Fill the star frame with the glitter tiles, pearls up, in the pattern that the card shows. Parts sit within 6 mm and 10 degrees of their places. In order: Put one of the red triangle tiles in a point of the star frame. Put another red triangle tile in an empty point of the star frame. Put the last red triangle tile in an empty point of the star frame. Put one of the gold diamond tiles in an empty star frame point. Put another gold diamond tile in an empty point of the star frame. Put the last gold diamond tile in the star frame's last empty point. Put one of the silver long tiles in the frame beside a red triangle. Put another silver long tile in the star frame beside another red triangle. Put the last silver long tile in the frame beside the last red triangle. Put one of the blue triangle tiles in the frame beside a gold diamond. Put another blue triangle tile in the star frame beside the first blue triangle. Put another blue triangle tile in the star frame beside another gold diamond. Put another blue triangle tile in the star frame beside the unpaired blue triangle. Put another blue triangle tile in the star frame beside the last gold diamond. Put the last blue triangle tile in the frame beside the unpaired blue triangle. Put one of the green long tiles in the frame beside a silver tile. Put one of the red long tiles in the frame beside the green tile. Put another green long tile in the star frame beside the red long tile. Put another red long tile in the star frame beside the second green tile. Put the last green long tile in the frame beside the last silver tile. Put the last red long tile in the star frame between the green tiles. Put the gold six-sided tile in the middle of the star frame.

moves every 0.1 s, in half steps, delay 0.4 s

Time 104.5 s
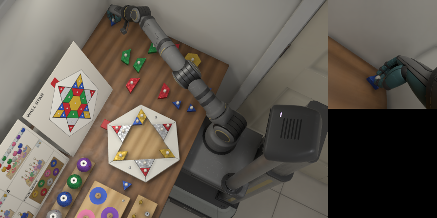C568 R480858490485598513426480564007t513527605i520549606m506545606e552814405

hold
Rt501508498i499495498m500498499
Rm500499500
hold
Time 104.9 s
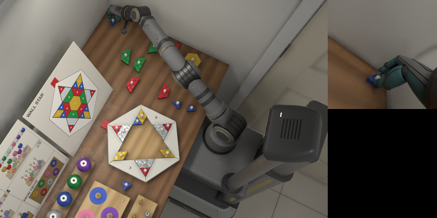C568 R480858490485598513426480564005t512527604i520546605m505543604e552814405

Ri498494498
hold
hold
R500490500
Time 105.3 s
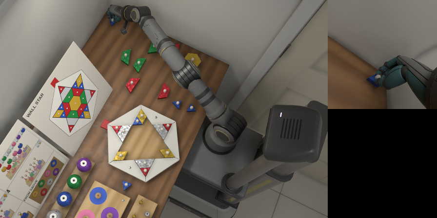C568 R480858490485598513426480564003t512529604i521547605m505542604e552814405

R500480500
R500466500
R502456498
R505452491502498500500
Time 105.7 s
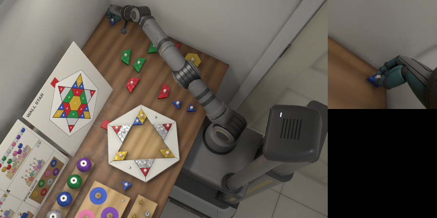C568 R480858490485598513426480564003t512529604i520547605m505542604e552814405

R509454479500494500500
R516464452500484500500e509438457
R526474423500476498500
R536482392500468498500
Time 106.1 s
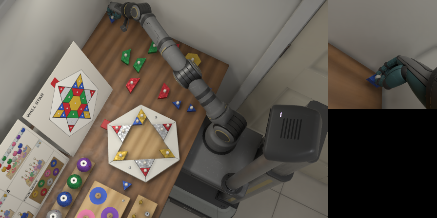C568 R480852490485598513426480564003t512529604i520547605m505542604e553813405

R542488370498462498500t502508498i498493498m500498499
R546494357499458496500t502509497i498492497m500497498
R549496351499456496500t502510497
R549498351499454496500
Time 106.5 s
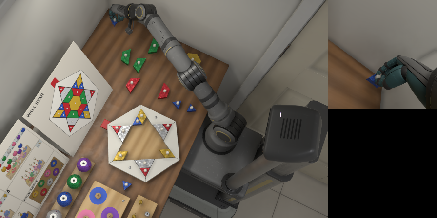C568 R483846480483598512419480556003t512529604i520547605m505542604e555802398

R549498351499454496500m500498499
R549500351499454496500
R549500353499456496500
R547500353498456498500
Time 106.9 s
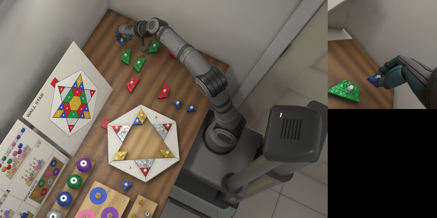C568 R492845454482598508408481533002t512529604i520547605m505541604e568785385

R547500353499454496500
R549502353499454496500
R549504353500454496500
R548506355500456498500
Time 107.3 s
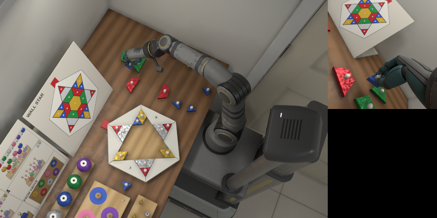C568 R501845427482598503402482506002t513529604i520547605m505541604e584776375

R546508359500456498500
R540510374500462498500
R533510395499468496500
R523508426499476496500
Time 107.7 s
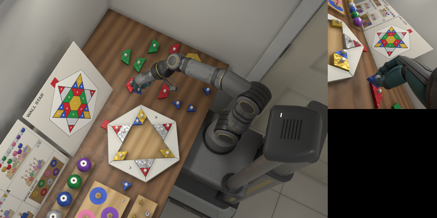C568 R510845399483599499404483478002t513529604i520547605m505541604e599774367

R516506456498484498500
R507504479
Rt502507498i499494497m500500501
hold
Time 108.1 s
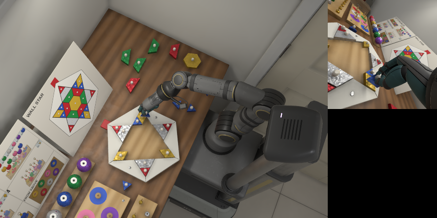C568 R517847377485599496411485457002t513529604i520547605m505541604e611776362

Ri499494498m500499500
hold
hold
hold
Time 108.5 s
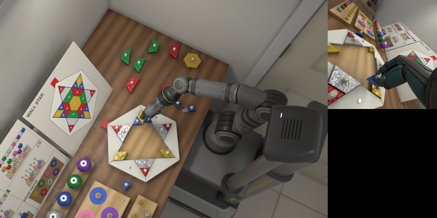C568 R519848373485599495413485453003t513529604i520547605m505541604e614776362

R500508504498494500500
R497516506498488500500
R498524504498488502500
R498526504
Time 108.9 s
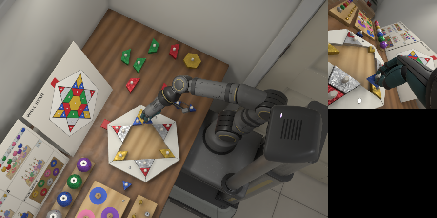C568 R519848373486599495413485453003t513529604i521547605m505541605e614776362

R500526502
R500524502
R500520502
R500516502
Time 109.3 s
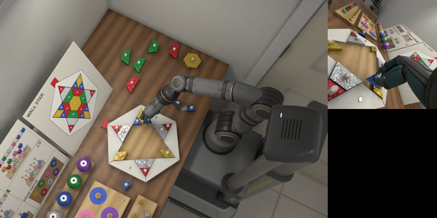C568 R519851373485599493416484448003t513529604i521547605m505541605e611775363

R499510506
R499508508
R499504508
R499504506
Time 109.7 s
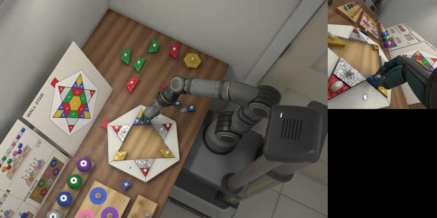C568 R519855373485599492416483448003t513529604i521547605m505541605e608775365

hold
hold
Ri498493497m500498498
Rt502508498i498492497
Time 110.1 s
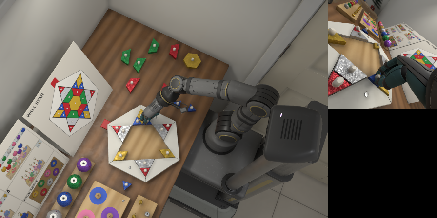C568 R519856374485599492416483448003t513529604i521547605m505541605e607775365

Rt502509498
Rt501507498i498494498
Rt500502499i499498499m500499500
R500500502t500499500i500501500m500501500
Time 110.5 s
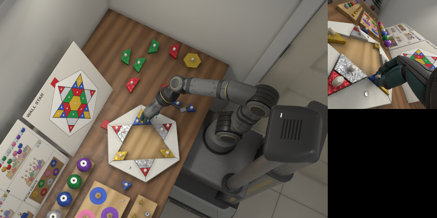C568 R519857374485599492416483448003t513529604i520547605m505541604e606775365

Rt500498500m500502500
R500498502t500498500i500501500m500502500
Rt500497500i500502500m500503501
R498496502t500494500i500506500m500509501
R498492502t500492500i500509500m500514501
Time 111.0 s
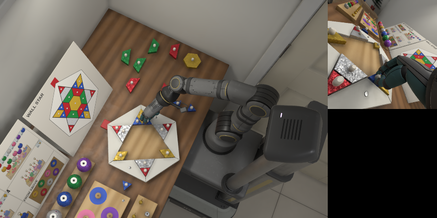C568 R519857374485599493416484448004t513528604i520548606m506541604e606775365

R498488502t500495500
R500480500t500499500m500508501
R502472502
R505458509500500498500i499500500
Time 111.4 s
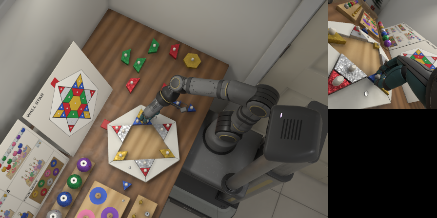C568 R519856374485599493416484448011t513525604i521551606m506545604e606775365

R510448517
R524456535503502494500
R539472555503502492500
R555488577505504491500
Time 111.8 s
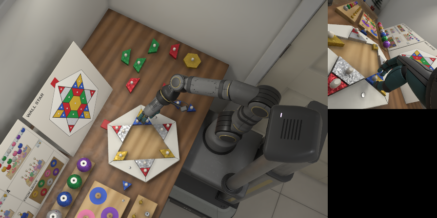C568 R519853374485599492416484448025t513520604i521558606m506558605e608775364

R565494591505504489500
R573496598506504487500
R573498598506504487500
R566500589506502487500
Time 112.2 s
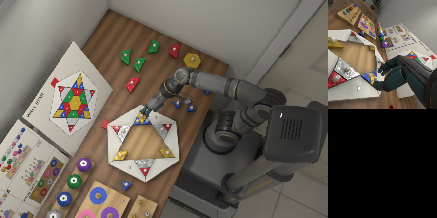C568 R523845380488599494416486448025t513521604i520558606m506558605e613776362

R555500575505502489500
R539500555503502490500
R524500535
R510500517
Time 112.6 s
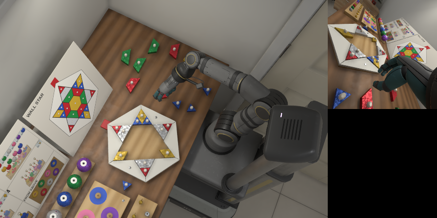C568 R535844397494600497414494450025t513521604i520558606m506558605e612776362

R503500506
hold
hold
hold
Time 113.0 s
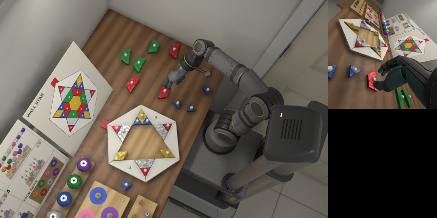C568 R544844408500600499413500451025t513521604i520558606m506558605e609775363

B496501500
B485505500
B470510500
B458514500
B453515499
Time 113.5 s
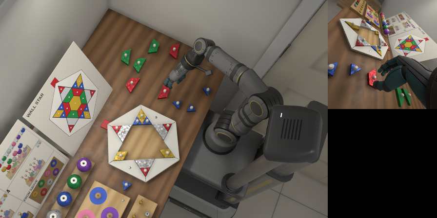C568 R544844409500600500413500451025t513521604i520558606m506558605e609775364

B456514499
B465511500
B480506500
hold
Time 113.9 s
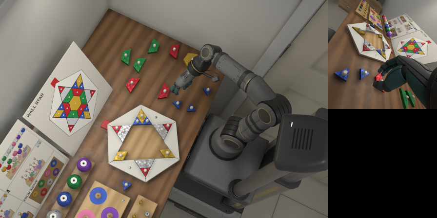C568 R553844401500600500413500451025t513521604i520558606m506558605e617775355

hold
hold
hold
R500530500
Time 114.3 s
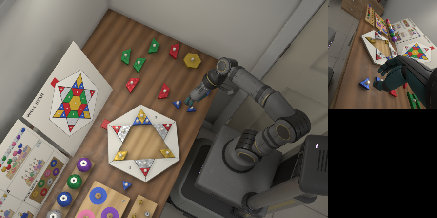C568 R565844390500600500413500451025t513521604i520558606m506558605e629775345

R500558500
R502558500
R502536500
R500516500
